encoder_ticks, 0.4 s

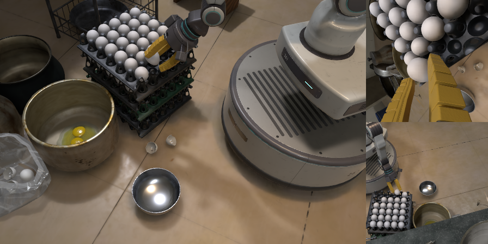R joints 25 55 126 -40 72, 496 -206 343, 57 -27 -78, -80 4 -60, 46. Torso joints 37. Camera 720 499 1012, -26 -54 -80, -93 36 6
2337,2677,3476,1596,2869,46,37

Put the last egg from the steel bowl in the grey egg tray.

2336,2743,3453,1546,2868,42,37
